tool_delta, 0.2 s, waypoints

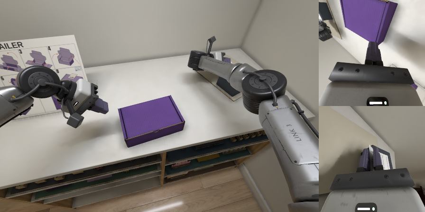R 336 422 619, 95 24 22, 32 -79 -53, 11. L -180 361 287, 59 79 19, -75 62 -24, 0. Base. Head -25 51. Camera 525, 0 78 63, 100 0 0

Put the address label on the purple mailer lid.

R500501500500501500497 L500500499501502500500 B500500500
